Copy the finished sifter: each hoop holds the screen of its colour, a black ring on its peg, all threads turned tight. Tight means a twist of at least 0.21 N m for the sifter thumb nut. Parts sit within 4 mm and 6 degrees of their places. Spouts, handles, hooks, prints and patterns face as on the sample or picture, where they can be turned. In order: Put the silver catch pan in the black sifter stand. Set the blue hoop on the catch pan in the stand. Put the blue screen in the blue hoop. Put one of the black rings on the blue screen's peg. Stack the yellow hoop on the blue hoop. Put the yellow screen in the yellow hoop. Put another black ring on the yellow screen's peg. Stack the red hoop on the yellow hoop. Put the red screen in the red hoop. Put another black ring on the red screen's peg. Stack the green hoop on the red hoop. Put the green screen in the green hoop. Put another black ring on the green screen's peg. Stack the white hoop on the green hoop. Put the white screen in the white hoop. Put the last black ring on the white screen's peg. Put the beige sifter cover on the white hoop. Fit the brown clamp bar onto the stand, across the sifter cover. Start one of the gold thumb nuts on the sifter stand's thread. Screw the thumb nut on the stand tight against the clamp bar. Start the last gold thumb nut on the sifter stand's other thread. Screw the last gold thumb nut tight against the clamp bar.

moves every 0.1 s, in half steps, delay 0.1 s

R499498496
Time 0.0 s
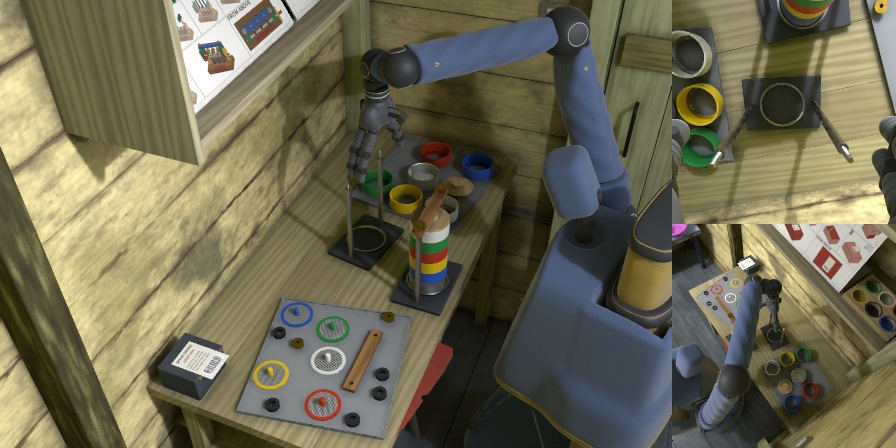C540 R512775637500600500434500425152t500408677i515590678m485590678e625704654

B499502500
R502498498 B496508499
R501498496 B492516498
B487524498
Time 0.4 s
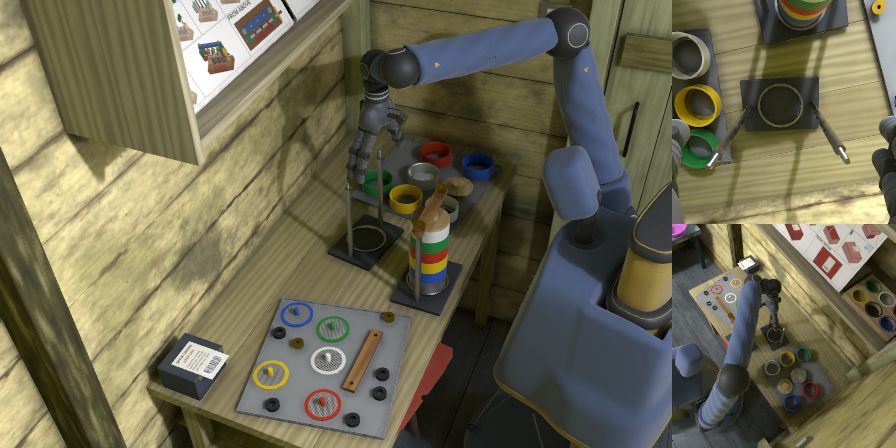C540 R512775635500600499434500425152t500408677i515590678m485590678e624704653

B483531497
B480538496
B478544496
B475548495
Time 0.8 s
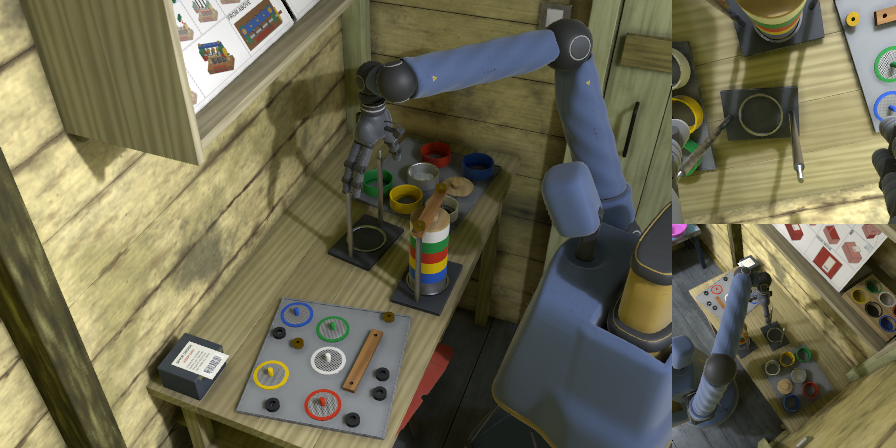C540 R509775619500600499433500426152t500408677i515590678m485590678e621704638

B472553495
B470557495
B469559494
B469560494
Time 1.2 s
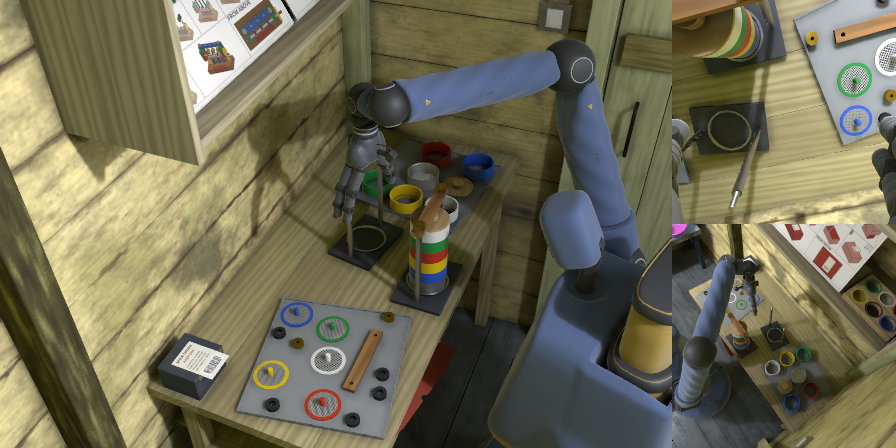C540 R503775595500600500432500427152t500408677i515590678m485590678e616704613

B469561494
B469559494
B470557495
B472554495
